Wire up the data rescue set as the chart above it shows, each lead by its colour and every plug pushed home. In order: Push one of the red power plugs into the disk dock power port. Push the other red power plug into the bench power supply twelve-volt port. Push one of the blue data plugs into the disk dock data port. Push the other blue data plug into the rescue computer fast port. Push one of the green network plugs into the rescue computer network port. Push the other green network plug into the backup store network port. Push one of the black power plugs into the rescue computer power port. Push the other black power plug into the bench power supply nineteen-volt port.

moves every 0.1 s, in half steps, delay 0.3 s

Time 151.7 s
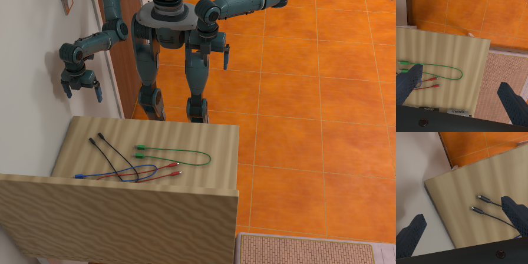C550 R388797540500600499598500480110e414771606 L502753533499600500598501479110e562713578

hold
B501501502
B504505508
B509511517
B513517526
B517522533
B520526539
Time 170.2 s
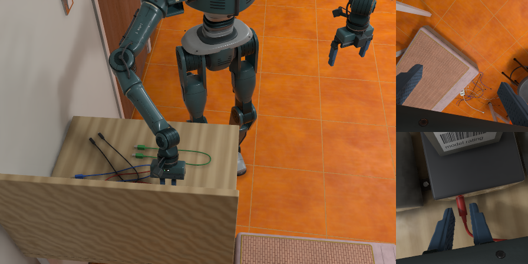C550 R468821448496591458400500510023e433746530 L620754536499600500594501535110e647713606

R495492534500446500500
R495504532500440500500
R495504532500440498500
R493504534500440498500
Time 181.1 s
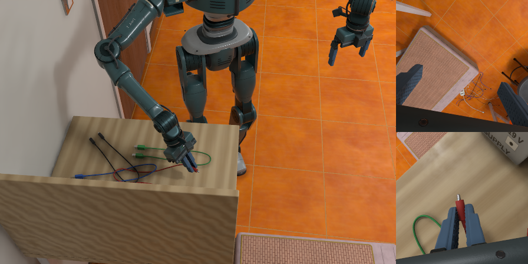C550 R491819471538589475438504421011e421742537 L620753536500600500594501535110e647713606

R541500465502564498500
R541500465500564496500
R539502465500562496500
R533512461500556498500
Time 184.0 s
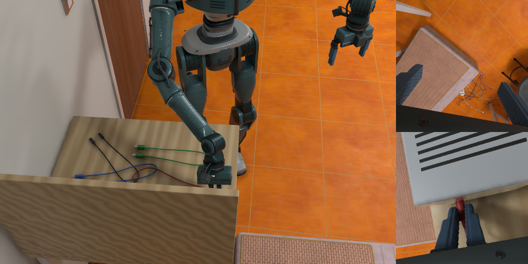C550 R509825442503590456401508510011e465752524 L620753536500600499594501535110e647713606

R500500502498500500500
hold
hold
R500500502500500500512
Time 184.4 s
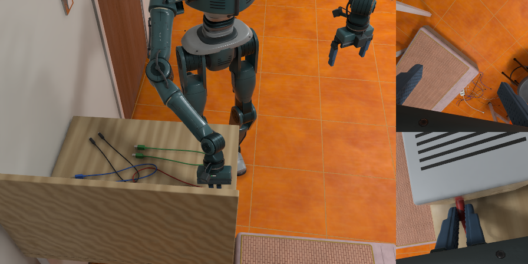C550 R509825442504589455401509510011e463752524 L620753536499600500594501535110e647713606

hold
R500500502
hold
hold
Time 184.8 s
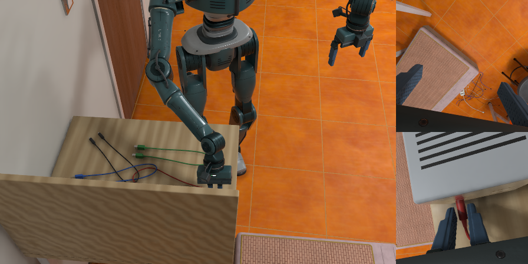C550 R509825442503589454401509510021e463753524 L620753536500600500594501535110e647713606

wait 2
Re502512506
Re504522510
Re506526512
Re508526512
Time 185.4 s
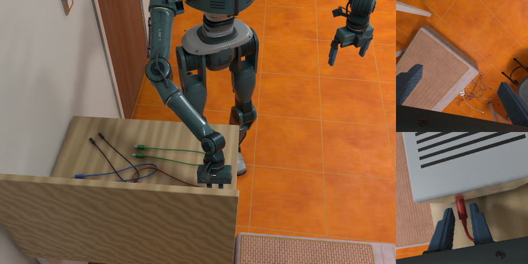C550 R509825442503589454401509510023e463753524 L620753536499600500594501535110e647713606

Re508526514
R500500498e510524514
Re514524514
Re514524514
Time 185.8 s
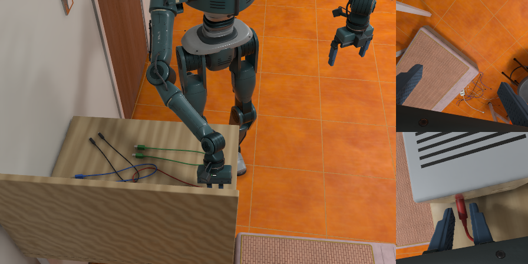C550 R509825442503589454401509510023e464758527 L620753536499600500594501535110e647713606

R500500500
hold
hold
R500494502
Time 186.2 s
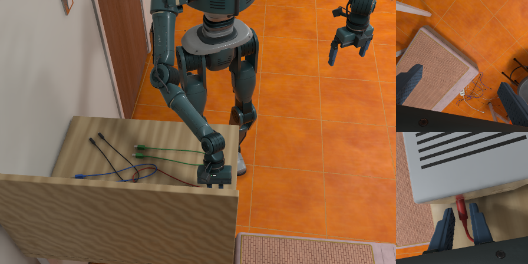C550 R509825442504589454401509510023e467763530 L620754536500600500594501535110e647713606

R498474512
R500452526e454496503
R511432540500498498500
R527422550500496498500
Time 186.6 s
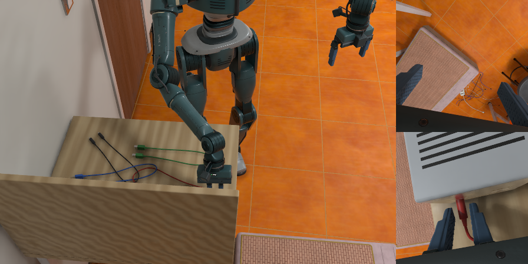C550 R509824443503589454401509510023e466763530 L620753536499600500594501535110e647713606

R547424555502494498500
R561432557502494496500
R569436555500492496500
R573436557500492496500
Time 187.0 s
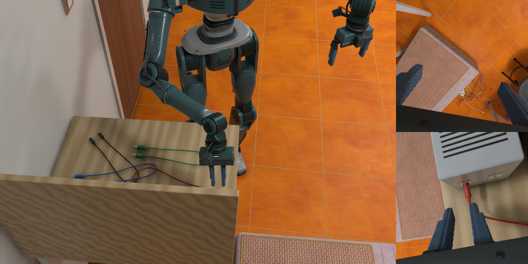C550 R512809452505588454401510508023e457763531 L620753536499600500594501535110e647713606

R573438555502492496500
R573438557502492496500
R571440555502492496500
R565444551500492496500e530476483
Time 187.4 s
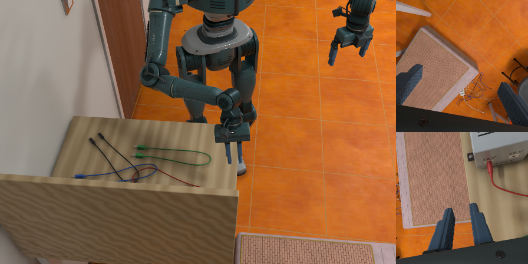C550 R527795465510588454401513502023e458762530 L620753536500600500594501535110e647713606

R551456541500494496500e524476484
R534470527e520484490
R520484514502498500500
hold
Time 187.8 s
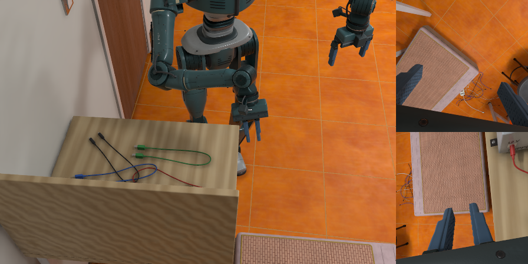C550 R541782476516588455401516496023e466759527 L621754536500600500594501535110e647713606

hold
hold
B500500499
B502498493
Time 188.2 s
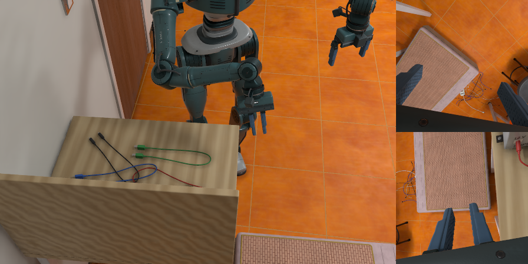C550 R545779479516588456401516496023e469756526 L620753536500600500594501535110e647713606

B504495482
B507492469
B510489457
B512486446
B514483438
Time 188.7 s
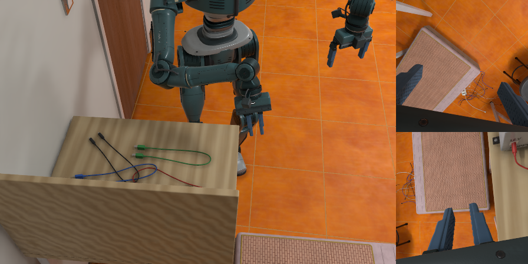C550 R539779477515588455401516499023e462756526 L617753531499600499595501531110e645713598

B515482431
B516481427
B516480426
B516480425
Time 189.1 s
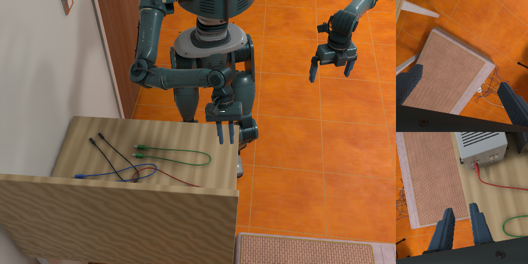C550 R513779469508588454402516513023e447756529 L598754511499600500599501517110e637713575

B515481429
B514482433
B512485442
B511487450
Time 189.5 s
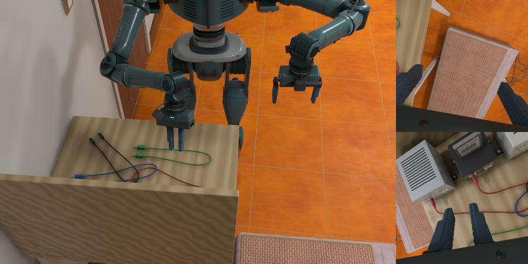C550 R472779464498588453408516535023e421756538 L564754487499600500600501495110e617713541

B509490461
B506493474
B503497487
hold
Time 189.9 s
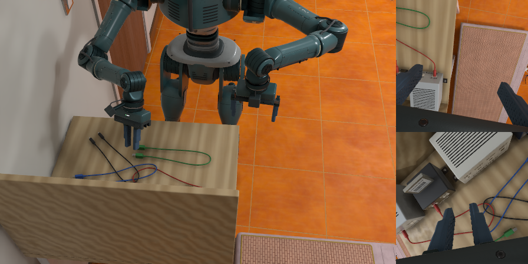C550 R438779468489588454416516551023e401756549 L533753473500600500597500477110e594713516

hold
hold
hold
hold
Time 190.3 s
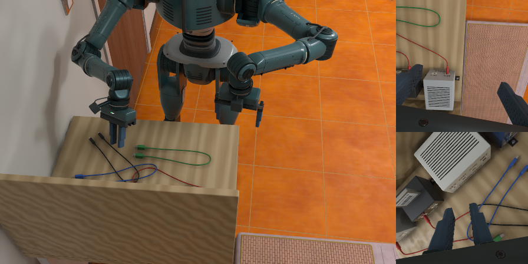C550 R429779470487588455418516555023e397756553 L524753470500600500596500472110e588713510

hold
R498502500500502500515 L500502500500498500460
R480516504502510498500e486490504 L492508500500486496460
R458532509506522498500e478490512 L482516498502474490460
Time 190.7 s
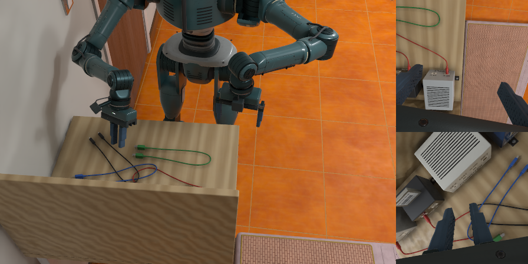C550 R430779470487588455418516555023e397756553 L525753470499600500596501472110e588713510

R438544513508532496500 L470522497504460486460
R428554515508538494500 L466528497506452486460
R422560515508542492500 L464530499508448486460
R420560515510542492500 L464530501510446484464
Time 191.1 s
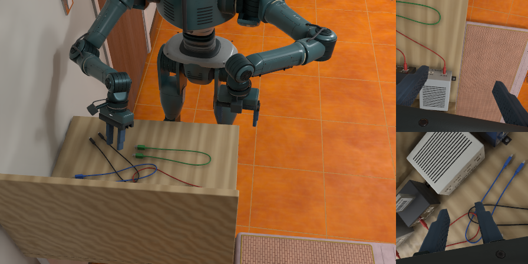C550 R425783470484589458423515562038e394755554 L523755470503600501598498482089e585713509

R422560517508542492500 L462530501512446486500e442490481
R422560517506544492500 L462530501512446488500e444494483
R422562517506544492500 L462528499512444490500e446504485
R426560513506540490500 L460530501514446490500e446516487
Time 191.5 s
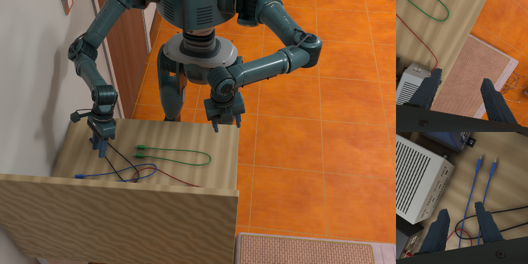C550 R409795473478593470446514583038e392758558 L515761470512599510597486519053e573714503

R436566511504532492500 L462528501514448492500
R448568505502526494500 L462526501514452494500
R468558501502514498500 L472520502510464496500
R482540496500506500500 L480514502506474498500
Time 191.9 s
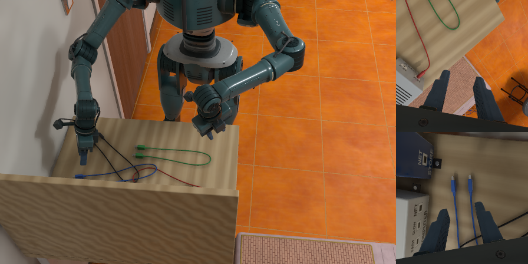C550 R392808477477596482476512596038e391761560 L507768470513596526580474555035e561715500

R492520498 L490506500504486500500
R498506500
hold
hold
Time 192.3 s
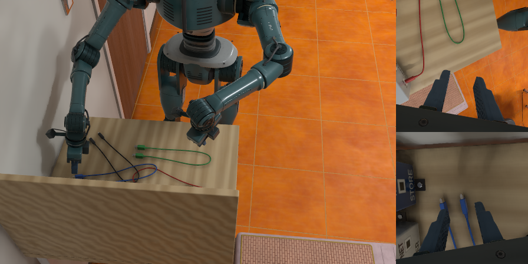C550 R383821477478597487489511599038e394762559 L500773471506593537559466573035e554719499

hold
R496520496500500500482
R490538492
R490546492
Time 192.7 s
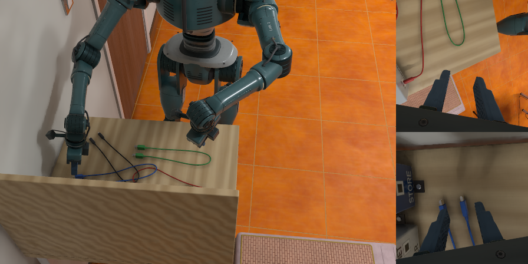C550 R384822477478596486489511599038e394762559 L500773470506592538559466573035e554719499

R490542494
R492534496
R494524496
R498512496
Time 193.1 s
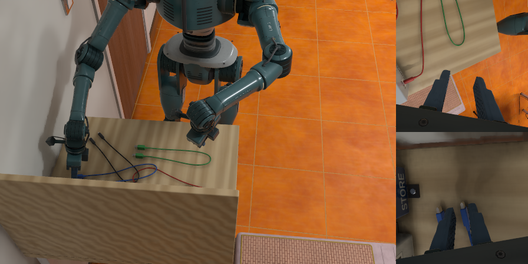C550 R382830475478597487489511599020e397763557 L500773470506592538559466573035e554719499

hold
R498502500500500500480
hold
hold
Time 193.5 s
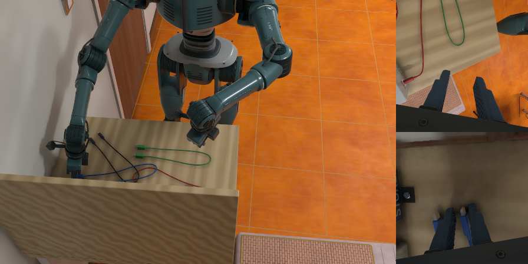C550 R381834475478597487489511599020e400763555 L500772471506592538559466573035e554719499

hold
R500502500
hold
hold
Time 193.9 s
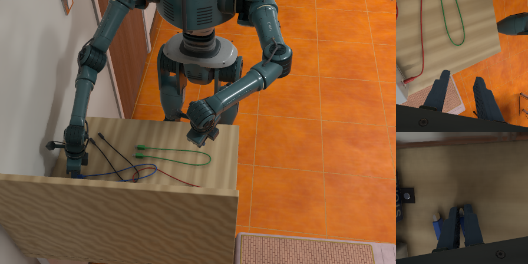C550 R381834475478597487489511599008e400762555 L500773471506592538559466573035e554719499

hold
R500474500 L486510502504484498500
R506446498498500498500 L470520501510468498500
R528428494490496496500 L458528501514454500500
R558430491482490492500 L450532501516444500500
R588450490474486488500 L448536501518440502500
R606474486468484485500 L446536499516440504500
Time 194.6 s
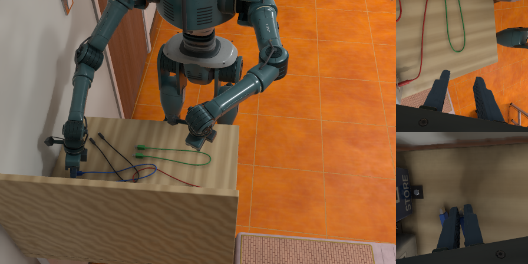C550 R382826474478596485489513599008e397762557 L496775471501590543547462580035e552721499

R614486484466480483500 L444536499516440506500
R616486486466480481500 L444536497516440506500
R618486486466480481500 L444534495516440508500
R614486486466478481500 L444534495514440510500
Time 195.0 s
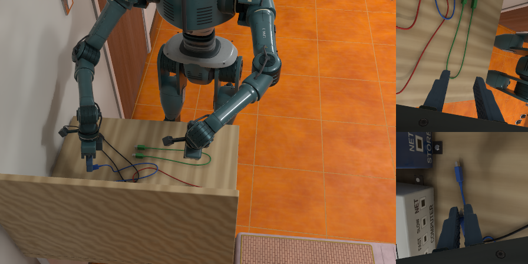C550 R402816472490593463480534592008e392766565 L484783471478584550509451587035e547728499

R614484486468478479500 L444534493512438512500
R606484490470480481500 L446536493512440514500
R586486492476484486500 L440542497510448514500
R560492495482488490500 L438550501506456510500
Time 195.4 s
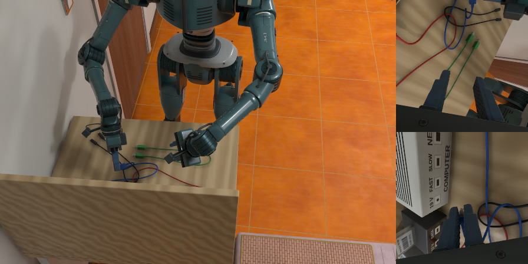C550 R427813469510581442473559577008e395774571 L471791470451576543475440576035e549736500

R530496497492494494500 L446544507502474506500
R508500500498498498500 L462536509500490502500
R500500500 L480520506
hold
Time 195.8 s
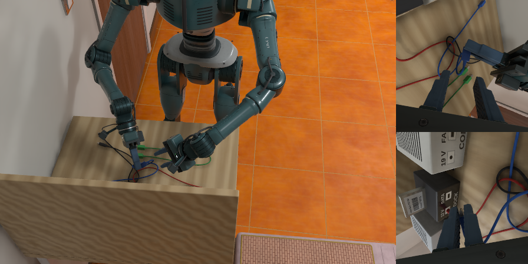C550 R443811468524569432472572563008e399779574 L459800469432568526455433559035e552744503

hold
hold
hold
L484510508500500502496
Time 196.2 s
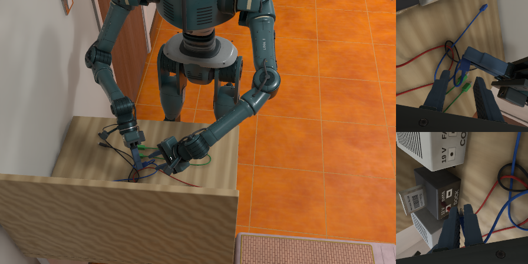C550 R444811468524569432472573563008e400779574 L455804470431568525454433558035e549747504

L468522513500500504500
L464528515500502504500
L468526511
L474522510
L482518508
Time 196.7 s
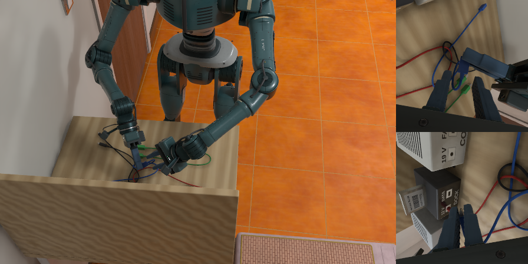C550 R444811468524569432472572563008e400779574 L452806472430567525455432558031e547749504

L492510504
hold
L500502500500500500468
hold
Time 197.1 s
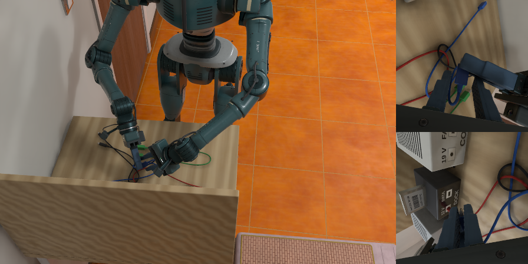C550 R444811468524569432472572563008e400779574 L446811474430566525456432558031e541752506

hold
hold
hold
hold
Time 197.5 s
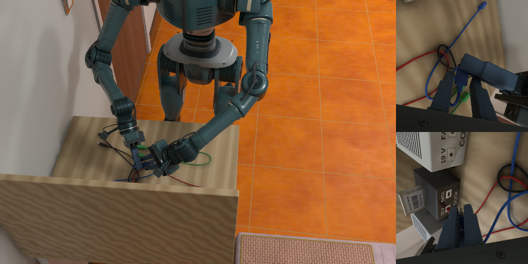C550 R444811468524569432472572563008e400779574 L446811474430566525456431558020e540752506

L498500502
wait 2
R502498500500500498517
hold
R500500498
hold
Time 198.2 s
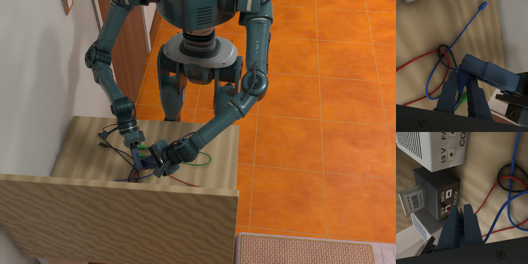C550 R444811468524569432472572563008e400779574 L446811474430566525456432558016e540752506

hold
hold
R496490512
R489472530
R467464535506504504500
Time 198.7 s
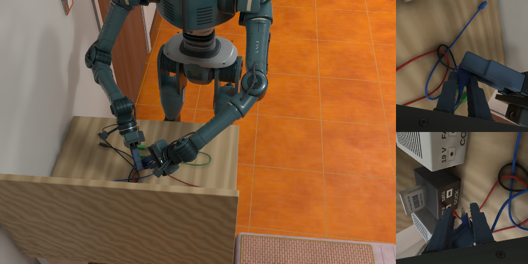C550 R444811468525569432473573563025e400779574 L446811474430566525456432558016e540752506

R437466531516512510500
R410478514528518516500 L502502496496494496500
R394494496536522521500 L504508490488482492500e526480488
R390502486540524523500 L508512482480472488500
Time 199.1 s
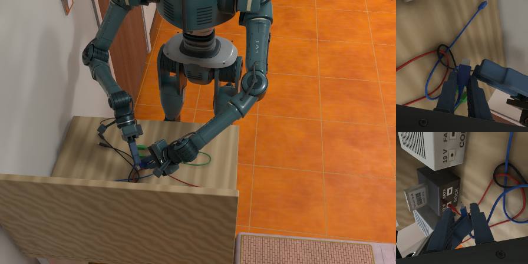C550 R439805474522571433473570566025e394777578 L446811474430566525456432558016e540752506

R392506486540522523500 L510514480474464484500
R400504490538520519500 L512514480474462482500
R412502492532518517500 L512512482478464482500
R426500493528514514500 L512512482482468482500e472448488
